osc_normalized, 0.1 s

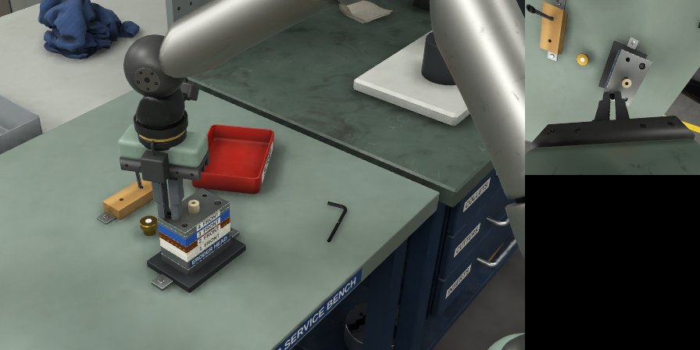R 588 44 110, 0 -1 -100, -90 -44 1, 9. Camera -35 583 741, 53 -63 -58, -77 -64 0

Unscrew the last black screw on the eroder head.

[0.000, 0.000, 0.000, -0.002, -0.003, 0.352, 1.00]
